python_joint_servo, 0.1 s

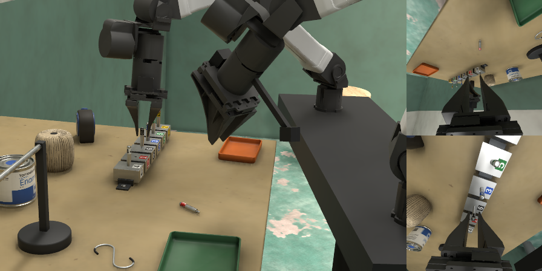R joints 31 54 49 68 82 -60, 497 -54 68, 5 20 -98, -100 -2 -6, 18. L joints 16 -11 129 28 72 -24, 356 177 140, 44 -44 -78, 71 70 0, 24. Camera 418 1121 461, -4 -95 -32, -100 2 4
right.servo_j([0.539, 0.945, 0.857, 1.190, 1.424, -1.050])
right.gripper.move(0.018)
left.servo_j([0.285, -0.201, 2.244, 0.488, 1.263, -0.412])
left.gripper.move(0.024)

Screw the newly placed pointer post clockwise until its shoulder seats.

right.servo_j([0.541, 0.945, 0.857, 1.262, 1.403, -1.487])
right.gripper.move(0.014)
